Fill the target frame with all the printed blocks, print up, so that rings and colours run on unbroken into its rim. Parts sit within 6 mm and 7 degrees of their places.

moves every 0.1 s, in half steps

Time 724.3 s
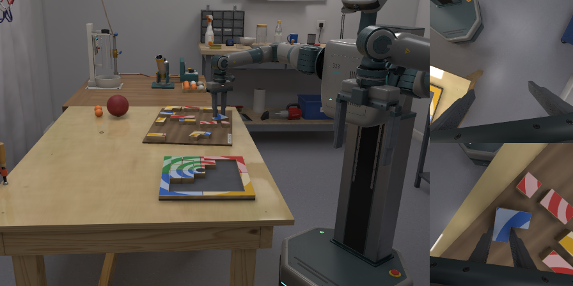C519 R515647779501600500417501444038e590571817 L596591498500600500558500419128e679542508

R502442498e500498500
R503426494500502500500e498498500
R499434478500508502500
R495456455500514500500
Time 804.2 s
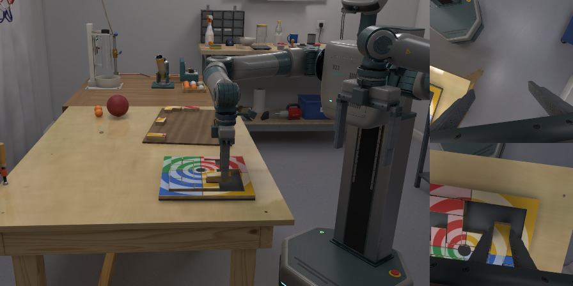C519 R517640578500600500506500400038e512568664 L597591498500600500558500419128e679543508

hold
R502498504
R501498506
hold
R499498506
hold
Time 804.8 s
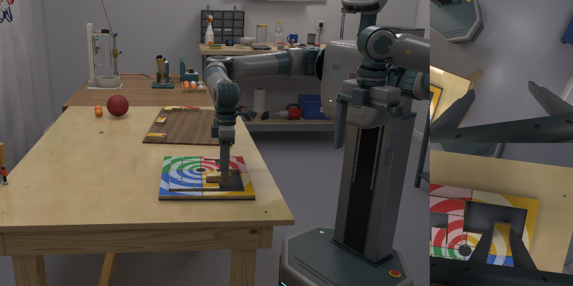C519 R517640579500600500506500400038e512568664 L597591498500600500558500419128e679543508

hold
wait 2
R500500502
R500502500500502500500
R500506500
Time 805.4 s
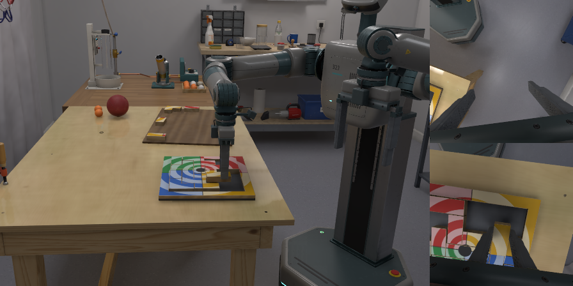C519 R517641579501600500505500400038e512569664 L597591498500600500558500419128e679543508

R500508502
R500510502
R500512504
R500512502
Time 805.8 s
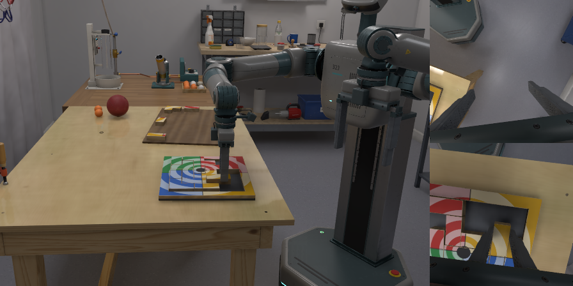C519 R517643579501600500505500400038e512570664 L597591498500600500558500419128e679543508

R502512502
R502512502
R502512502
R500512504
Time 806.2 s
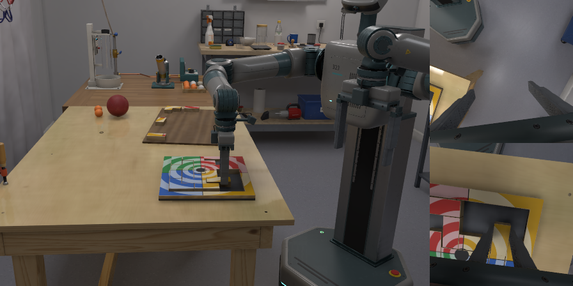C519 R517645578501600500505500400038e512571664 L597591498500600500558500419128e679543508

R500510504
hold
R502502502
hold
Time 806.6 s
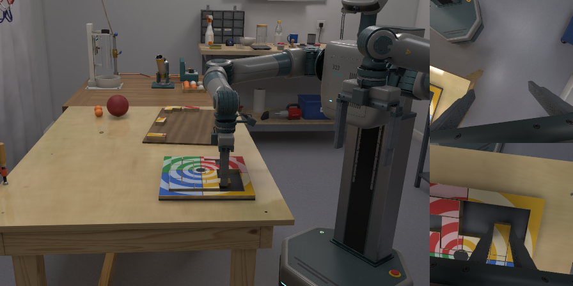C519 R517647579500600500505500400038e512572664 L597591498500600500558500419128e679543508

hold
R500502502500500500510
R500502502500500500506
hold
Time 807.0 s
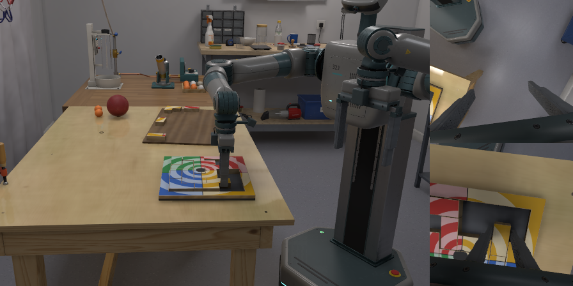C519 R517647579500600500505500400044e512572663 L597591498500600500558500419128e679543508

hold
R502490502
R502478502
R501454506500502500500
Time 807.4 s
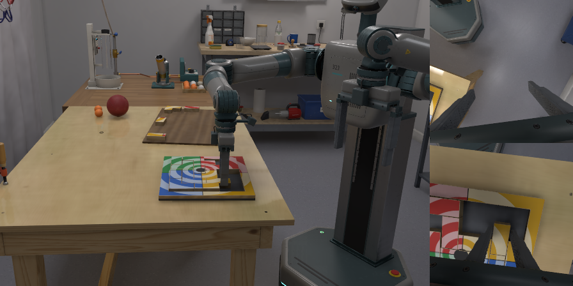C519 R517645578500600500505500400044e512572663 L597591498500600500558500419128e679543508

R499426510500504500500
R493418525500510500540
R488434551500522500540
R478460586500536500540
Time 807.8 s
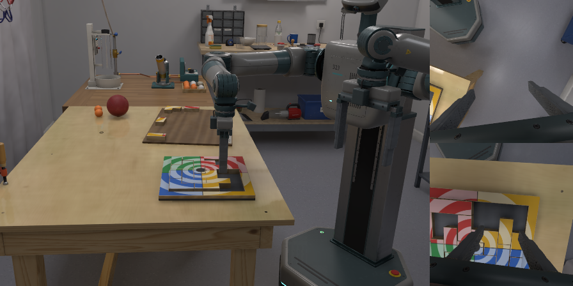C519 R515634583500600500497500400092e510565667 L597591498500600500558500419128e679543508

R468482621500550498511
R458494648500558498500
R454498664500562498500
R454500670500564498500
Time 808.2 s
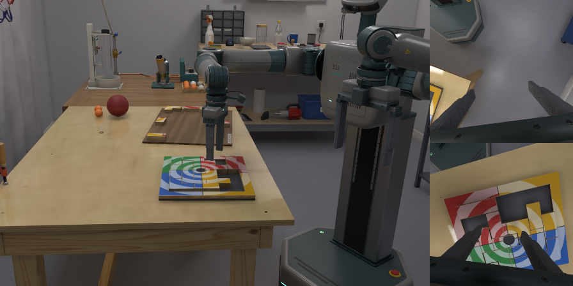C519 R508632607500600499464499407093e503564689 L596591498500600500558500419128e679543508

R455498672500566498500e483500661
R455500672502566498500e493498662
R453500672502566500500e505496660
R453500674502566500500e515498659
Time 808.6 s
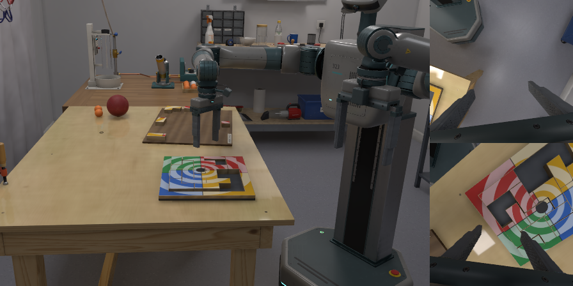C519 R501632632500600499435499424093e501564718 L597591498500600500558500419128e679543508

R453500672502566498500e526500658
R453498672500566498500
R454498670500566498500
R454500670502564500500
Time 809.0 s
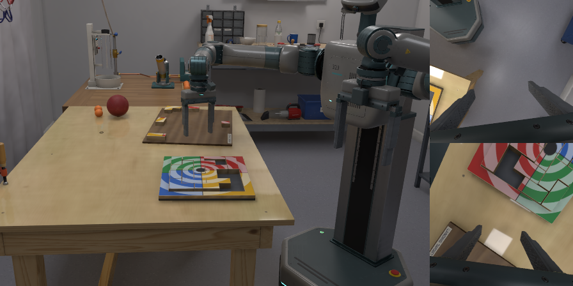C519 R493632661500600499411500455093e507564746 L596591498500600500558500419128e679543508

R454498670502564500500
R456498670502564500500
R456498670502566500500
R456500670502566500500
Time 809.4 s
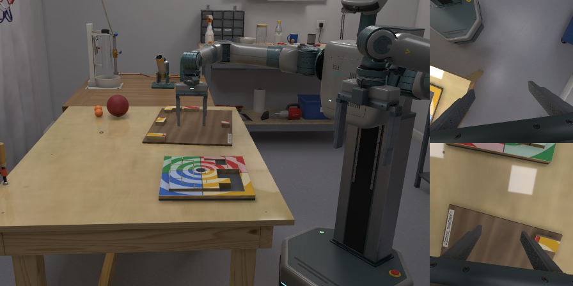C519 R485632690500600499400500491093e518565769 L596591498500600500558500419128e679543508

R454500670502566500500
R454498670502564500500
R454498668502564500500
R456498668502564500500
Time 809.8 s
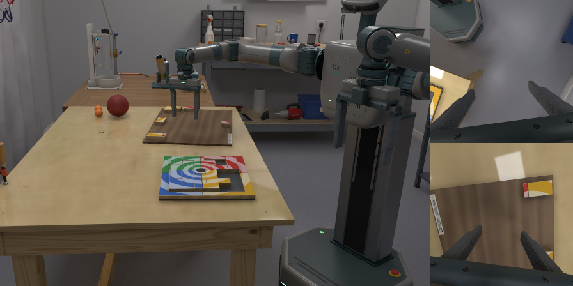C519 R476633722501600500406501534093e530566785 L596591498500600500558500419128e679543508

R456498668502566500500
R456498668502566502500
R454498668502564502500
R454498668502564502500
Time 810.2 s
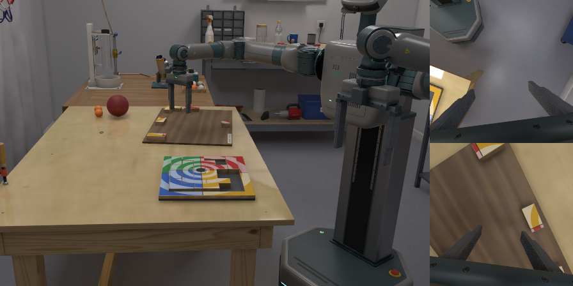C519 R467633751501600500426501567093e540565794 L596591498500600500558500419128e679543508

R454498668502564500500
R456498668502566500500
R456498668502566502500
R457498662502566502500
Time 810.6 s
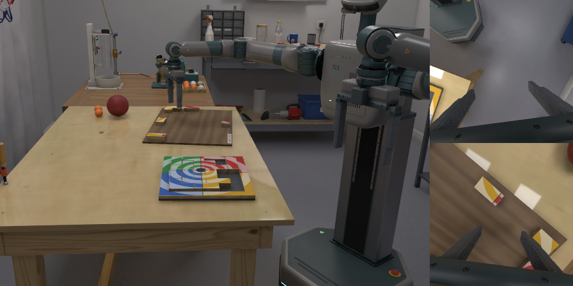C519 R460633780501600499457501590093e543565796 L596591498500600500558500419128e679543508

R458496652502564502500
R462500634504562500500
R468504615504558500500
R475510590504550502500
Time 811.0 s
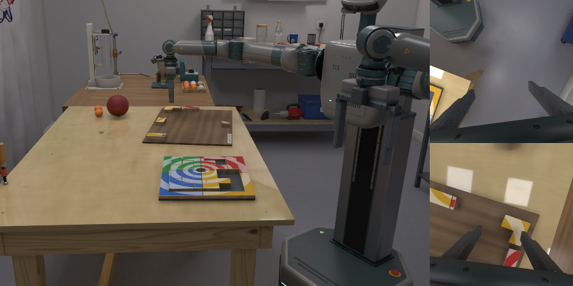C519 R453633802501600499492502600093e538566792 L596591499500600500558500419128e679543508

R482520566504540502500e464500467 Le496500502
R487522543504526502500
R491518525504516502500
R494510513
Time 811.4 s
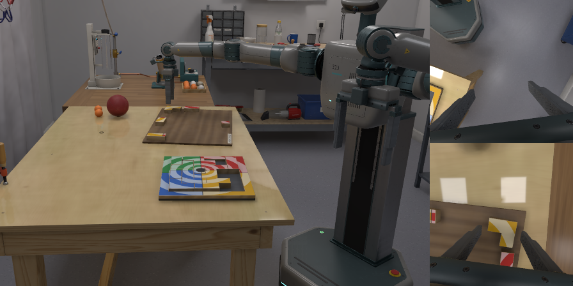C519 R451637810500600500508500600093e533566787 L596591499500600500558500419128e679543508

hold
R502500500
R502498498500500500500
hold
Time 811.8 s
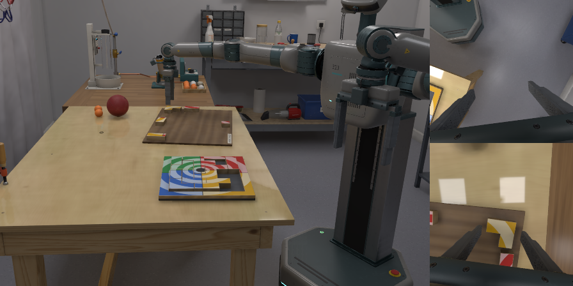C519 R451638810500600500509500600093e533566787 L596591499500600500558500419128e679543508

hold
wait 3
R502496498
R504496496
hold
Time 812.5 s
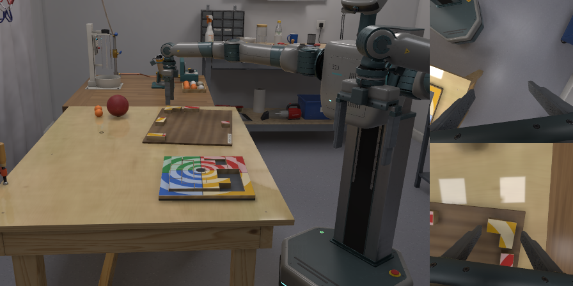C519 R451638810500600500509500600093e532566787 L596591499500600500558500419128e679543508

hold
R502496498
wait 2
R502506500
R504520500
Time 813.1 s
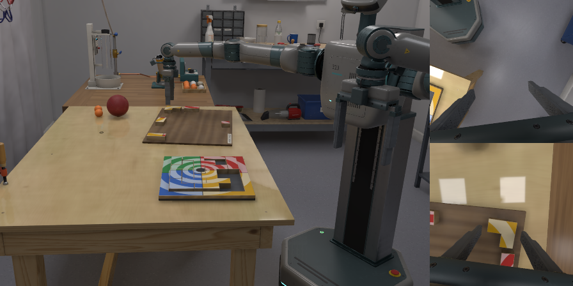C519 R451638810500600500509500600093e533566787 L596591499500600500558500419128e679543508

R504534500
R504542500
R502538500
R502528500
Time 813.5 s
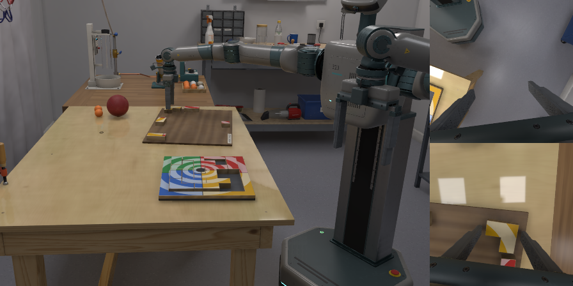C519 R451644810501600500509500600093e532568787 L596591499500600500558500419128e679543508

R502514498
R502504498
hold
hold
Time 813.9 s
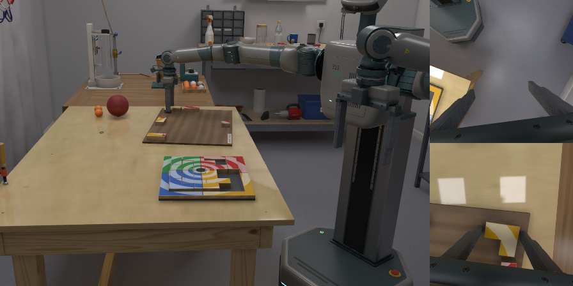C519 R451647810500600500509500600093e532568786 L596591499500600500558500419128e679543508

hold
R502496500500500500473
hold
hold
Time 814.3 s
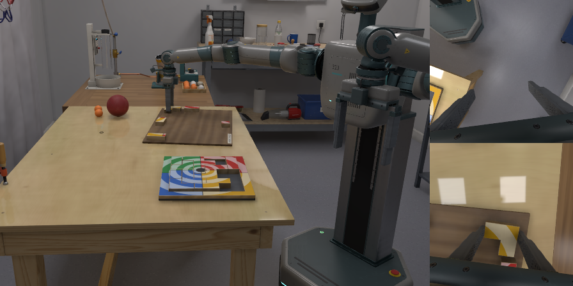C519 R451647810500600500509500600078e531568786 L596591499500600500558500419128e679543508

R504498498
hold
hold
hold
hold
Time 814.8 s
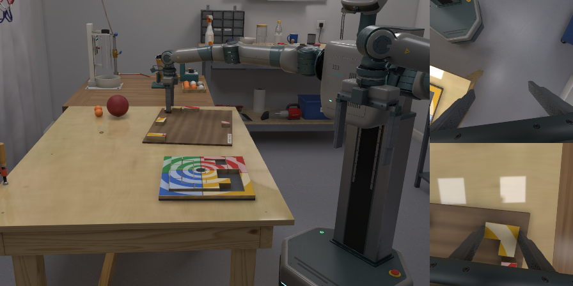C519 R451647810500600500509500600078e532568786 L596591499500600500558500419128e679543508

R502484500
R502468498
R502440498
R505424493500498500500
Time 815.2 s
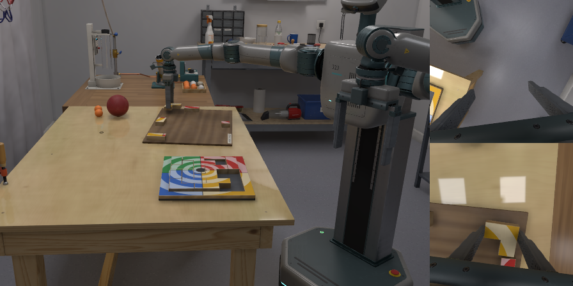C519 R451641810500600500509500600078e532567787 L596591499500600500558500419128e679543508

R511434477500492500500
R517456456500480500500
R528480421500466500500
R537490388500452500500
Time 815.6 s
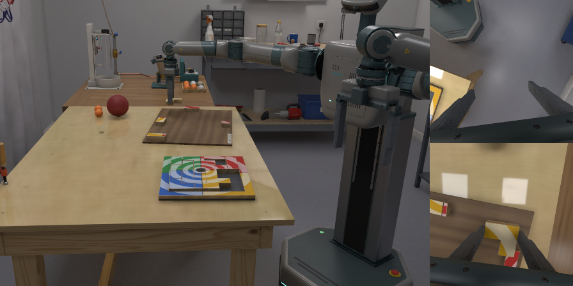C519 R453634803500600500499500600078e537565791 L596591499500600500558500419128e679543508

R549496359498444500500
R555496341498440498500
R558496334496436498500
R556498329498436498500
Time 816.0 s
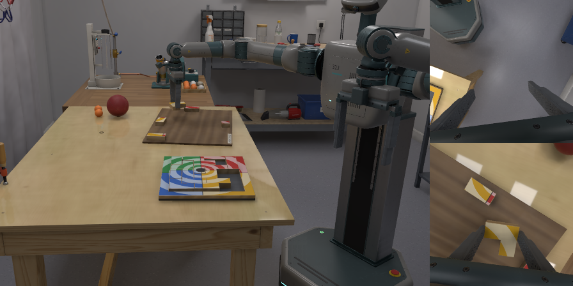C519 R462634775500600501461499592078e544565797 L596591498500600500558500419128e679543508

R558498332496436498500
R558498330496436498500
R558498332498436498500
R558498330498434498500
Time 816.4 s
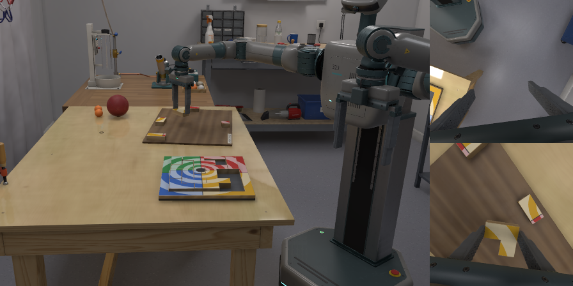C519 R471634747500600501430499571078e542565796 L596591499500600500558500419128e679543508

R556498329498434498500
R556498329498436498500e438498444
R556500331498436498500e431496435 Le498498500
R556498329498436498500e427496423
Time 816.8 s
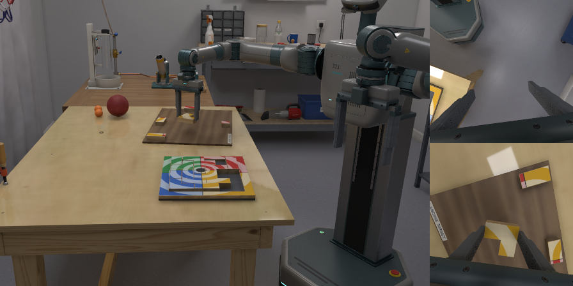C519 R480634718500600501408500540078e533565787 L596591498500600500558500419128e679543508

R556498331498434500500e422500412
R556496331498436500500e419500402
R556498333498436500500e420498390
R558498334498436498500e420498378
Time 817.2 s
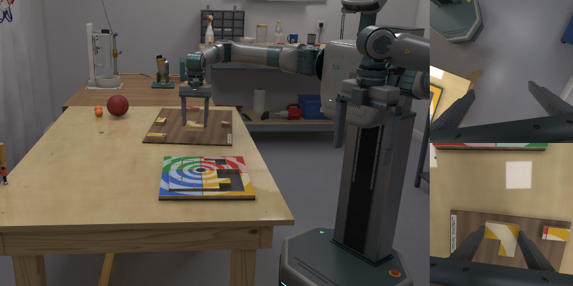C519 R488634693500600501400500508078e520565772 L596591498500600500558500419128e679543508

R556498333498436498500e425498368
R556498333498436500500e432498359
R556498333498436500500e439500350
R556496333498436500500e446500341
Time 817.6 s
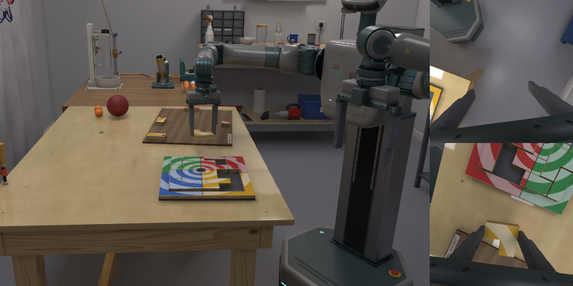C519 R499634661500600500406501466078e508564749 L596591498500600500558500419128e679543508

R556496333498436500500e457496338
R556496333498436500500
R556498335498436500500
R556498335498436500500
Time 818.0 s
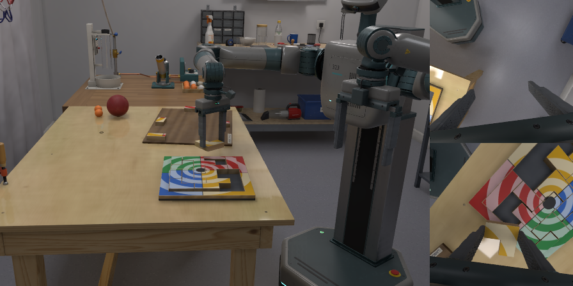C519 R508634632501600501426501433078e501564721 L596591498500600500558500419128e679543508

R556498335498438502500
R556498335498438502500
R556498337498436502500
R553498341498436500500
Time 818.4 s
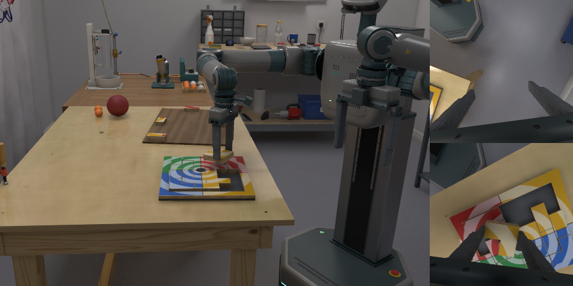C519 R516634608501600501451501413078e503565691 L597591498500600500558500419128e679543508

R550498351498436500500e542500348
R544498366498438502500e546500365
R536504387498444502500e544502386
R529510411498452502500
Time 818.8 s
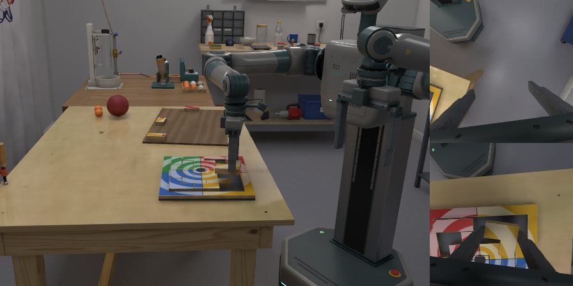C519 R525635581501600501490501401078e510565667 L597591498500600500558500419128e679543508

R519522438498462500500
R513530459498472500500
R507530479
R503520492498492502500
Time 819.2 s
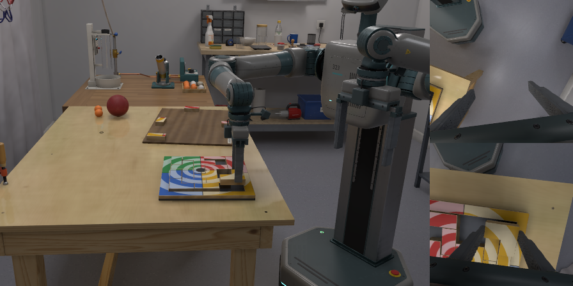C519 R527639574501600501505501400078e515567658 L596591498500600500558500419128e679543508

R502510500
hold
R500500502
R500498502
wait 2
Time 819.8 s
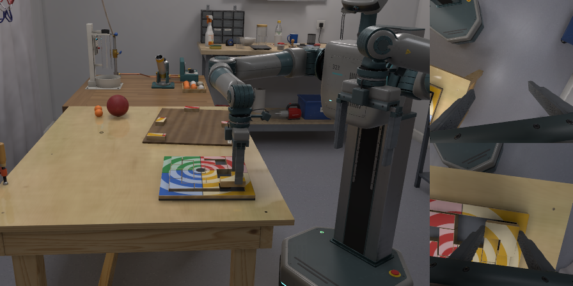C519 R527640574500600500506500400078e515568658 L597591498500600500558500419128e679543508

hold
hold
R499498506
hold
R499498506
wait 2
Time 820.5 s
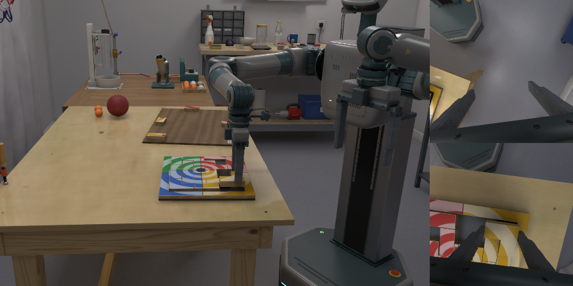C519 R527641574500600500506500400078e515568659 L597591498500600500558500419128e679543508

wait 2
R500500502
R500504502
R500508502
R500510502
R502512502
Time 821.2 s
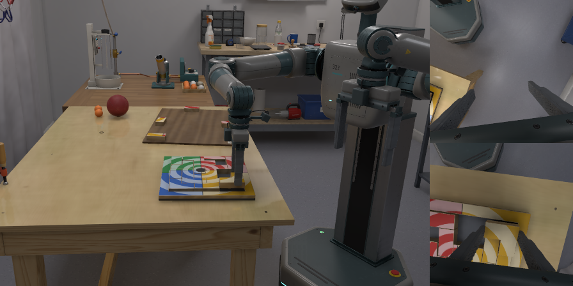C519 R527642574500600500506500400078e515569659 L597591498500600500558500419128e679543508

R502512502
R502512502
R500510502
R500510504
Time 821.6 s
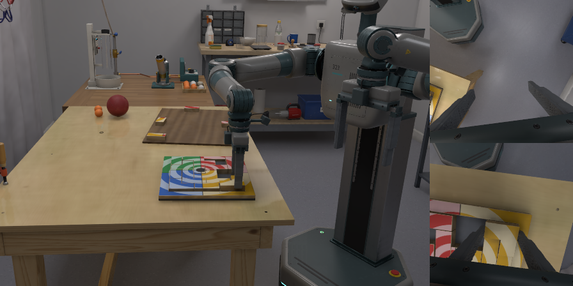C519 R527644574500600500506500400078e515570658 L597591498500600500558500419128e679543508

R500510504
R500512504
hold
R502504502
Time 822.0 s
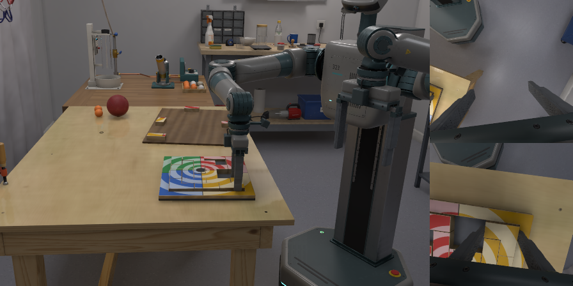C519 R527647574500600500506500400078e515572659 L597591498500600500558500419128e679543508

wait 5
R502500502
hold
hold
R502500502500500498510
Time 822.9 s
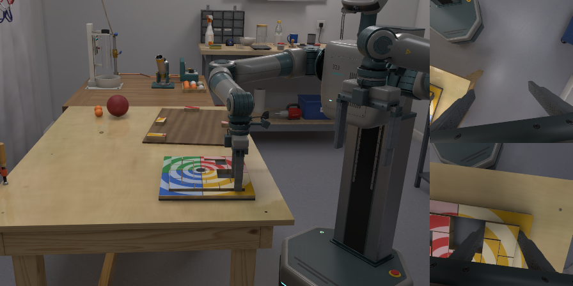C519 R527647574500600500506500400078e515572659 L597591498500600500558500419128e679543508

R502500502500500498506
hold
R500498502
R500492502
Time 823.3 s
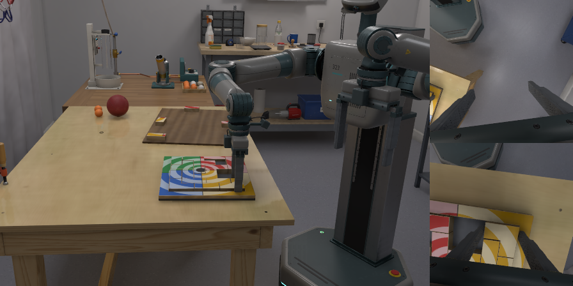C519 R527647574501600500506500400084e515572658 L597591498500600500558500419128e679543508

R500480502
R500460504500502500500
R497432508500504500500
R490420519500514500469
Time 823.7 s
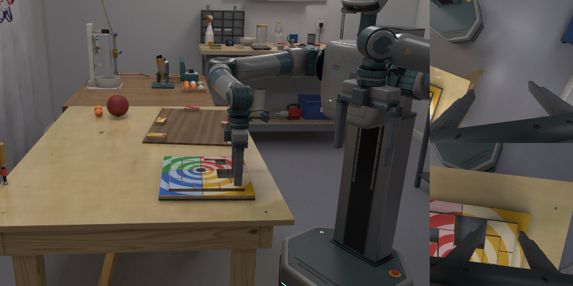C519 R527640575501600500504500400080e515569659 L597591498500600500558500419128e679543508

R477430540500530500500
R460456568500550500500
R438480597500572500500
R423492620500588500500
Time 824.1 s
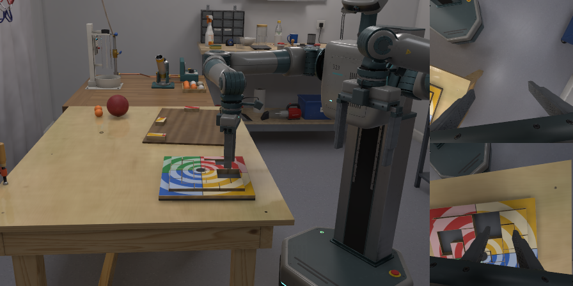C519 R521633583500600500480500402053e510564668 L597591498500600500558500419128e679543508

R414498635500596500500
R411498640500598500500
R410498644502600500500
R410498644502600498500e478498634
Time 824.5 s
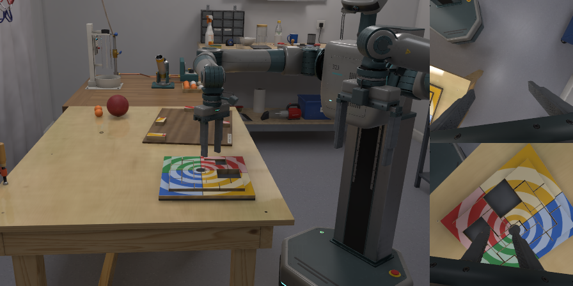C519 R504633609500600500425500434053e503564692 L597591498500600500558500419128e679543508

R410500644502600498500e486496631 Le492504499
R408500644500600500500e494494632
R410500644500600500500
R409496642500600500500
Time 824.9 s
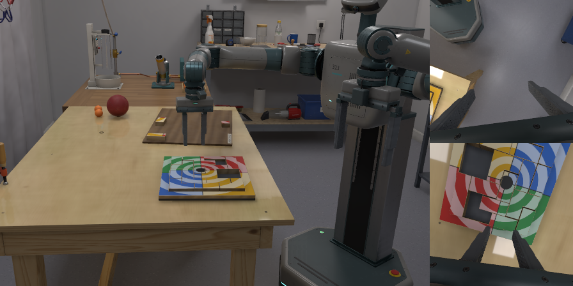C519 R488633633500600499401500487053e501563715 L596591498500600500558500419128e679544508

R411498642502600500500
R409500642502600500500
R409500642502600500500
R409498642500600500500
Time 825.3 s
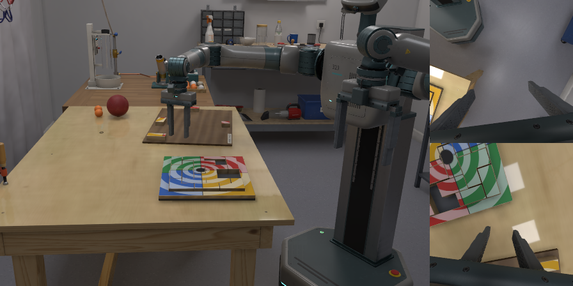C519 R472633657501600500411501545053e504564735 L596591498500600500558500419128e679544508

R411498642502600500500
R413498639502600502500e524496571
R418498631502598502500
R426500618502596502500
